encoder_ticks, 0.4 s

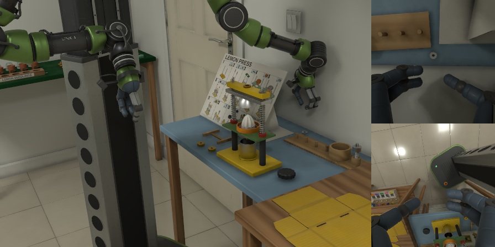R joints -69 -46 134 -40 -91 -86, 181 -159 281, 0 0 -100, -91 43 0, 42, tips 0 -30 130, 12 29 131, -12 29 131. L joints 44 19 50 -39 -82 -61, 356 587 111, 4 4 -100, -88 47 -1, 33, tips 0 26 129, 12 -25 131, -12 -25 131. Torso joints 837. Base. Camera 1088 -971 732, -61 70 -37, 77 64 -7
1268,1526,3577,1593,1009,1067,42,0,-30,130,12,29,131,-12,29,131,2553,2263,2612,1610,1117,1358,33,0,26,129,12,-25,131,-12,-25,131,837,0,0,2048

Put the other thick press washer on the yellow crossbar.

1270,1527,3569,1593,1015,1070,42,0,-30,130,12,29,131,-12,29,131,2552,2267,2597,1608,1122,1365,34,0,26,129,12,-25,131,-12,-25,131,828,0,0,2048
